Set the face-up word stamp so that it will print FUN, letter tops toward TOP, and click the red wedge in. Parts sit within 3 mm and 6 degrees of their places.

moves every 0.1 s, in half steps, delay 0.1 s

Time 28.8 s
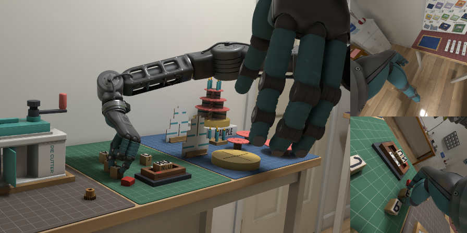C511 R472583505478594474577501436015t515524625i515563627m507544574r490540566e542513556 L521514340476595521497477597096t515512623i521394624m504394625r487393622e618470325

R509456504500502500500t501515496i502485494r500500497
R527436509500504500500t501516496m500500497
R551436518500506500500t501518495i502485495m500500497r500500497e541454569
R575454526499508498500t501517496m500500497r500500497e560458585
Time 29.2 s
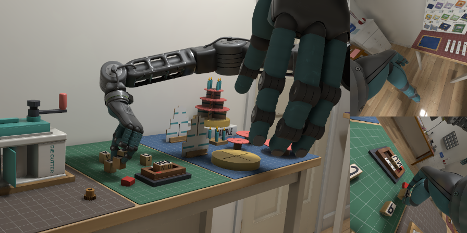C511 R476573506477594475576501435014t515524625i515562626m507544571r490540563e547506565 L521514340476595521497477597096t515512623i521394624m504394625r487393622e618470325

R592478530499510498500t501516496m500500497
R600492532499510498500i503484495m500500497r500500497
R599502530500510500500
R596510529500510500500m500500497r500501497
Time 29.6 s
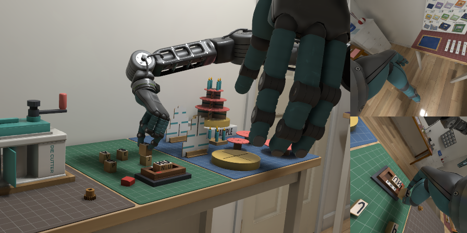C511 R495569513476594476571501429013t515525624i515562626m507544568r490540560e563503583 L521514340476595522497477597096t515512623i521394624m504394625r487393622e618470325

R579518524499508498500
R550526516m500500497r500501498
R522524505499502498500
R506512501
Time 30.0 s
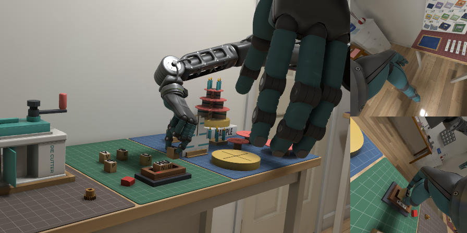C511 R509573517475594477567500426013t515525624i516562626m507544565r490541557e573505590 L521514340476595522497477597096t515512623i521394624m504394625r487393622e618470325

Rm500501498r500502499
hold
R500500500
hold
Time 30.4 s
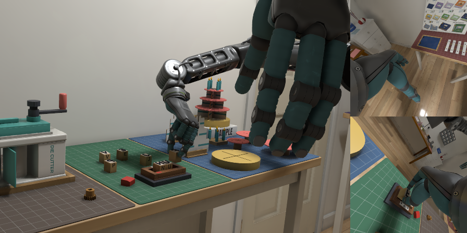C511 R509574517475594477567500426014t515525624i516562626m507545562r490543556e574505590 L521514340476595521497477597096t515512623i521394624m504394625r487393622e618470325

hold
R497504495
R494506490500502500500
R493508488498504501500
R494508490
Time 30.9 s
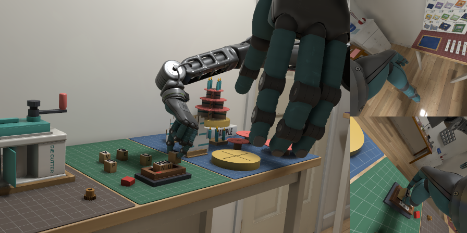C511 R508575515475594477566500425014t515525624i516562626m507545562r490543556e572505590 L521514340476595521497477597096t515512623i521394624m504394625r487393622e618470325

R496508493
R498508497
R499510498
R500512500
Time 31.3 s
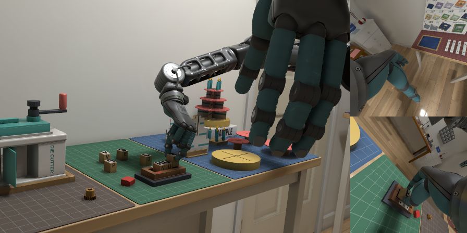C511 R508576514474594477566500425014t515525624i516562626m507545562r490543556e571506589 L521514340476595521497477597096t515512623i521394624m504394625r487393622e618470325

R500512500
R500512500t503516496
R500512500
R500510500
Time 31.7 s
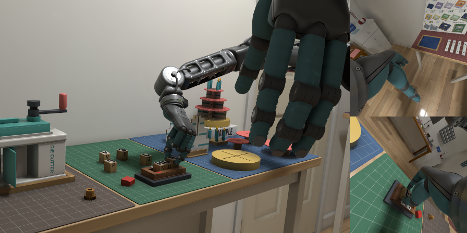C511 R508579514474594477566500425014t515525624i516562626m507545562r490543556e571507589 L521514340476595521497477597096t515512623i521394624m504394625r487393622e618470325

R500506500
hold
hold
Rt501512497i501488496
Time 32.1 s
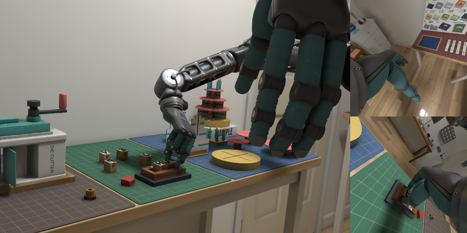C511 R507580514474594477566500425014t516525624i516562626m507545562r490543556e571507589 L521514340476595521497477597096t515512623i521394624m504394625r487393622e618470325

Rt500504499i500496499
R500500500501500497500t500499500i500501500
Rt500497500i500503500
Rt500495500i500505500
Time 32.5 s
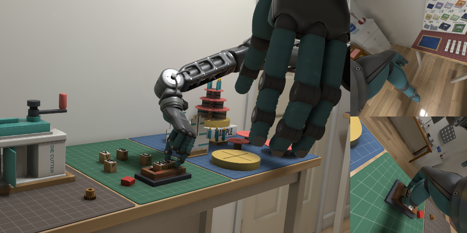C511 R508580514475594477566499425016t516523624i516564626m507545562r490543556e570507588 L521514340476595521497477597096t515512623i521394624m504394625r487393622e618470325

R500498500t500484500i500520499m500499505r500498504
R501482502498500501500t500488500i500517500m500498507r500499505
R499466498500504500500t500494500i500512500m499499508r500499505
R483466487510518489500i500502500m499500506r500499506
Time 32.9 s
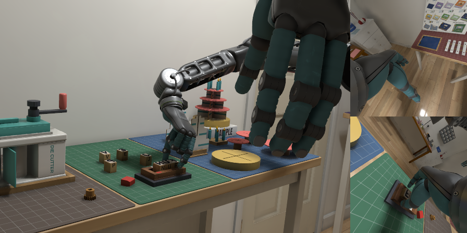C511 R508578514475594477566499425037t516510625i516581626m507543568r490542560e571506589 L521514340476595521497477597096t515512623i521394624m504394625r487393622e618470325

R462476474518532477500m500500505e454468465
R450486465521542466500t499501500r500499504
R445492466521546461500m500500502
R447500467518548458500
